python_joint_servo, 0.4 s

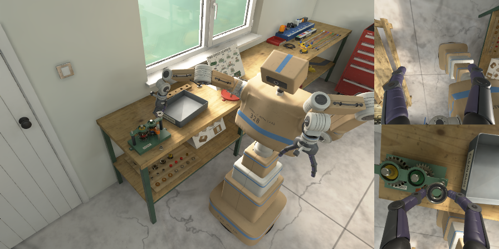R joints 127 5 118 82 50 36 -16, 412 -570 185, 3 -21 -98, -99 -17 0, 41, tips 0 -29 146, 0 28 146. L joints 165 24 -133 98 -84 61 -128, 329 281 366, 0 0 -100, 0 -100 0, 126, tips 0 75 146, 0 -74 147. Torso joints 452. Base. Camera 1105 427 1151, -51 -55 -66, -73 68 0
right.servo_j([2.214, 0.087, 2.051, 1.423, 0.866, 0.636, -0.273])
right.gripper.move(0.041)
right.move_thumb(0.000, -0.029, 0.146)
right.move_index(0.000, 0.028, 0.146)
left.servo_j([2.872, 0.413, -2.320, 1.715, -1.463, 1.067, -2.240])
left.gripper.move(0.126)
left.move_thumb(0.000, 0.075, 0.146)
left.move_index(0.000, -0.074, 0.147)
torso.move(0.452)
base.move(0.000, 0.000, 0.000)

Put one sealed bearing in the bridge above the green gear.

right.servo_j([2.195, 0.137, 2.106, 1.260, 0.883, 0.702, -0.247])
right.gripper.move(0.026)
right.move_thumb(0.000, -0.014, 0.142)
right.move_index(0.000, 0.007, 0.140)
left.servo_j([2.873, 0.413, -2.320, 1.716, -1.464, 1.067, -2.240])
